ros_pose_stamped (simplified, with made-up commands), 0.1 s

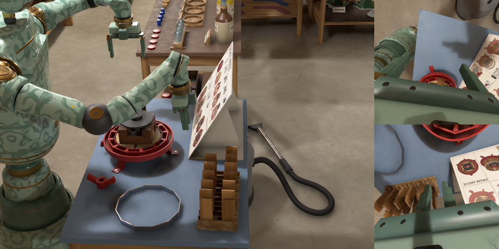R 612 -176 991, 10 -1 -100, 15 99 1, 24. L 407 243 1056, 0 0 -100, 99 -11 0, 110. Base. Camera 602 -1648 1915, 1 85 -53, 100 -4 -4
right_pose: {position: {x: 0.6124, y: -0.1765, z: 0.9912}, orientation: {x: 0.074, y: 0.996, z: -0.001, w: 0.048}}
right_gripper: {position: 0.0237}
left_pose: {position: {x: 0.4069, y: 0.2431, z: 1.0560}, orientation: {x: -0.746, y: -0.666, z: -0.001, w: 0.001}}
left_gripper: {position: 0.1100}
base: {forward: 0.0000, left: 0.0000, turn_left: 0.000}

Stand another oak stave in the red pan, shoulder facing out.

right_pose: {position: {x: 0.6545, y: -0.2328, z: 0.9865}, orientation: {x: 0.077, y: 0.992, z: -0.007, w: 0.095}}
left_pose: {position: {x: 0.4068, y: 0.2431, z: 1.0560}, orientation: {x: -0.745, y: -0.667, z: -0.001, w: 0.001}}
